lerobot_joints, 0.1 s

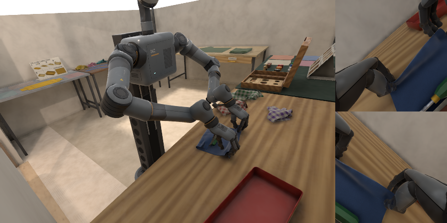R joints 48 58 -85 110 13 -54 88, 555 -120 847, 6 1 -100, 99 10 6, 26, tips 17 25 123, 25 68 125, 6 68 124, -14 68 121. L joints 34 45 -70 106 7 -61 78, 545 80 826, 5 -1 -100, -99 9 -5, 0, tips 16 -36 124, 24 -50 125, 6 -49 124, -13 -47 121. Torso joints 706. Base. Camera 749 -716 1379, -58 66 -47, 78 61 -11
{"right_j1.pos": 48.2, "right_j2.pos": 57.6, "right_j3.pos": -84.5, "right_j4.pos": 110.1, "right_j5.pos": 12.8, "right_j6.pos": -53.5, "right_j7.pos": 88.2, "right_grip.pos": 27, "right_thumb_x.pos": 16.9, "right_thumb_y.pos": 25.3, "right_thumb_z.pos": 123.3, "right_index_x.pos": 25.4, "right_index_y.pos": 67.8, "right_index_z.pos": 124.7, "right_middle_x.pos": 5.6, "right_middle_y.pos": 67.8, "right_middle_z.pos": 124.2, "right_ring_x.pos": -14.4, "right_ring_y.pos": 67.7, "right_ring_z.pos": 121.4, "left_j1.pos": 33.7, "left_j2.pos": 44.9, "left_j3.pos": -70.0, "left_j4.pos": 105.8, "left_j5.pos": 7.2, "left_j6.pos": -61.1, "left_j7.pos": 77.7, "left_grip.pos": 0, "left_thumb_x.pos": 16.2, "left_thumb_y.pos": -36.4, "left_thumb_z.pos": 123.8, "left_index_x.pos": 23.7, "left_index_y.pos": -49.7, "left_index_z.pos": 124.7, "left_middle_x.pos": 5.6, "left_middle_y.pos": -48.6, "left_middle_z.pos": 124.2, "left_ring_x.pos": -12.6, "left_ring_y.pos": -47.3, "left_ring_z.pos": 121.0, "t1.pos": 706.4, "forward.pos": 0.0, "left.pos": 0.0, "turn_left.pos": 0.0}

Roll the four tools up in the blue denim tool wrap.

{"right_j1.pos": 49.0, "right_j2.pos": 60.1, "right_j3.pos": -83.6, "right_j4.pos": 113.1, "right_j5.pos": 14.8, "right_j6.pos": -54.5, "right_j7.pos": 87.1, "right_grip.pos": 27, "right_thumb_x.pos": 17.0, "right_thumb_y.pos": 25.4, "right_thumb_z.pos": 123.7, "right_index_x.pos": 25.3, "right_index_y.pos": 68.6, "right_index_z.pos": 124.1, "right_middle_x.pos": 5.6, "right_middle_y.pos": 67.7, "right_middle_z.pos": 124.2, "right_ring_x.pos": -14.1, "right_ring_y.pos": 67.3, "right_ring_z.pos": 121.0, "left_j1.pos": 33.8, "left_j2.pos": 44.9, "left_j3.pos": -70.0, "left_j4.pos": 105.7, "left_j5.pos": 7.2, "left_j6.pos": -61.1, "left_j7.pos": 77.7, "left_grip.pos": 0, "left_thumb_x.pos": 20.2, "left_thumb_y.pos": -64.4, "left_thumb_z.pos": 111.4, "left_index_x.pos": 22.7, "left_index_y.pos": -32.5, "left_index_z.pos": 116.7, "left_middle_x.pos": 5.6, "left_middle_y.pos": -41.8, "left_middle_z.pos": 120.6, "left_ring_x.pos": -13.1, "left_ring_y.pos": -48.0, "left_ring_z.pos": 121.0, "t1.pos": 706.4, "forward.pos": 0.0, "left.pos": 0.0, "turn_left.pos": 0.0}
